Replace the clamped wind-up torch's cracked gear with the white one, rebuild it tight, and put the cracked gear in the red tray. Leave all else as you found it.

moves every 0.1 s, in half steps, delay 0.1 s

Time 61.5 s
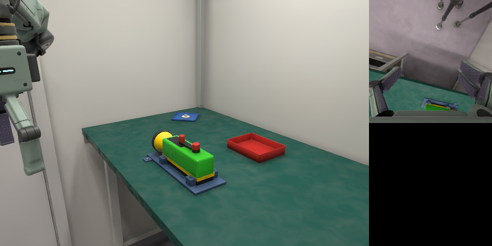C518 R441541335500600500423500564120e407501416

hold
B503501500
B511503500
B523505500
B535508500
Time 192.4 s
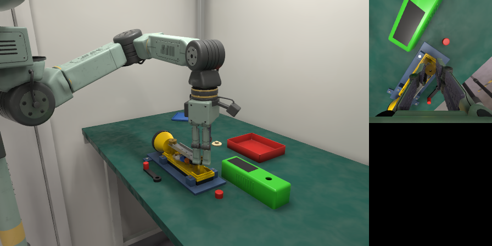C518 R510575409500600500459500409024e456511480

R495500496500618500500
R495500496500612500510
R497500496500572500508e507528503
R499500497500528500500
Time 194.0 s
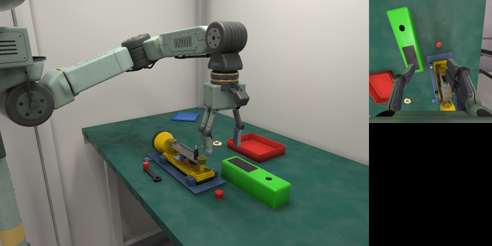C518 R524566405500600500408500460070e463514474

R587542484501474498500
R565542489499484497500
R540538495499494497500
R519524498
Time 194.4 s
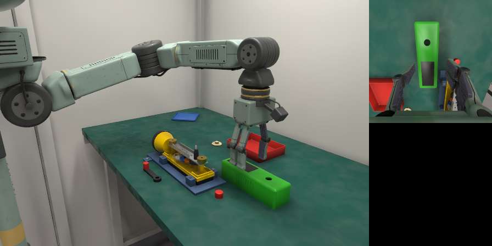C518 R539575403499600500415499447070e473519464

hold
hold
hold
R500522500
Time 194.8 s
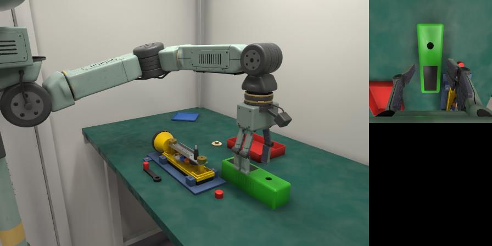C518 R541577402500600500415500447070e474520463

R500540500500498500500
R500544500
R500532500500500500476
R500518500
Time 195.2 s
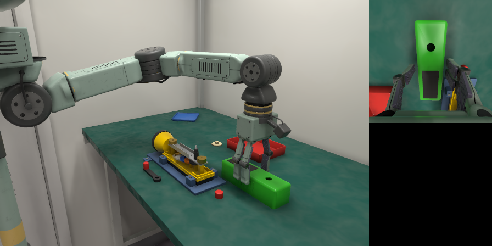C518 R541584402500600500416500446070e474523463

R500510500
hold
hold
hold
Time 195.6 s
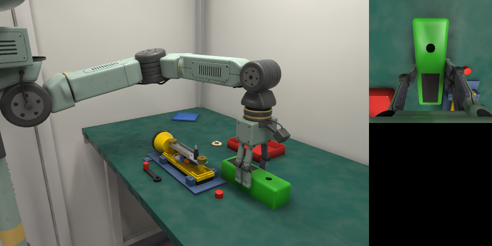C518 R541586402500600500416500446055e474525464

hold
hold
R496474503
R488446506
